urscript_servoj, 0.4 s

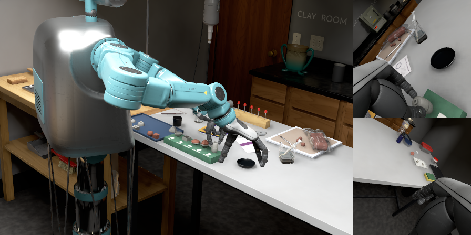R joints 77 108 -92 127 53 -52 58, 323 -504 222, 0 1 -100, 91 -42 0, 96, tips 15 -12 123, 21 106 124, 4 106 125. L joints 62 2 -91 74 25 -72 82, 489 -53 71, 0 0 -100, -100 3 0, 9, tips 15 -30 125, 15 -65 126, 6 -43 71. Torso joints 570. Base. Camera -394 -1588 829, 39 85 -35, 91 -41 4
servoj([1.3511, 1.8903, -1.5971, 2.2127, 0.9323, -0.9121, 1.0162]) # right
rq_move(0) # right
set_thumb([0.015, -0.012, 0.123]) # right
set_index([0.021, 0.106, 0.124]) # right
set_middle([0.004, 0.106, 0.125]) # right
servoj([1.0793, 0.0284, -1.5899, 1.2865, 0.4445, -1.2634, 1.4301]) # left
rq_move(230) # left
set_thumb([0.015, -0.030, 0.125]) # left
set_index([0.015, -0.065, 0.126]) # left
set_middle([0.006, -0.043, 0.071]) # left
set_torso([0.570])
set_base([0.000, 0.000, 0.0000])

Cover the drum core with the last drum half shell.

servoj([1.0757, 0.0272, -1.5907, 1.2814, 0.4417, -1.2585, 1.4305]) # left
rq_move(218) # left
set_thumb([0.015, -0.026, 0.125]) # left
set_index([0.015, -0.069, 0.126]) # left
